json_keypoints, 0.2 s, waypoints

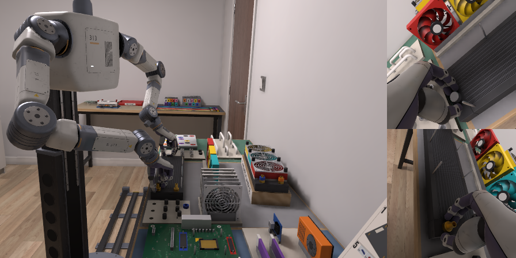R 394 -32 845, 1 0 -100, 14 99 0, 23, tips 15 28 124, 23 66 125, 6 65 125, -10 41 65, -21 40 58. L 245 335 845, 0 0 -100, -95 -32 0, 23, tips 15 -28 125, 24 -66 125, 6 -66 125, -10 -40 64, -22 -39 59. Base. Camera 888 -906 1299, -37 90 -22, 92 39 3
{"right": {"points": [393.6, -31.6, 965.1, 391.5, -53.0, 845.1, 397.5, -10.4, 845.1], "thumb": [14.6, 27.5, 124.0], "index": [23.5, 65.9, 125.5], "middle": [6.3, 65.3, 124.7], "ring": [-9.9, 40.9, 65.1], "little": [-21.3, 39.7, 57.7]}, "left": {"points": [244.7, 335.7, 965.5, 224.5, 328.6, 845.4, 265.4, 342.4, 845.5], "thumb": [14.9, -27.7, 124.8], "index": [23.9, -66.0, 125.4], "middle": [6.4, -65.9, 125.3], "ring": [-10.1, -40.1, 64.5], "little": [-21.7, -39.4, 58.9]}, "base": [0.0, 0.0, 0.000]}

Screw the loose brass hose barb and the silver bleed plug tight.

{"right": {"points": [394.1, -31.1, 965.0, 391.9, -52.2, 845.0, 397.8, -10.1, 845.0], "thumb": [14.7, 27.7, 124.0], "index": [24.0, 65.8, 125.5], "middle": [5.8, 64.9, 124.7], "ring": [-9.9, 39.9, 65.7], "little": [-21.7, 39.9, 58.8]}, "left": {"points": [245.7, 335.6, 965.2, 225.5, 328.9, 845.1, 266.6, 342.4, 845.3], "thumb": [15.1, -28.1, 124.4], "index": [23.9, -66.1, 125.4], "middle": [6.4, -66.1, 125.3], "ring": [-10.1, -40.2, 65.8], "little": [-20.7, -39.4, 59.8]}, "base": [0.0, -0.1, 0.000]}
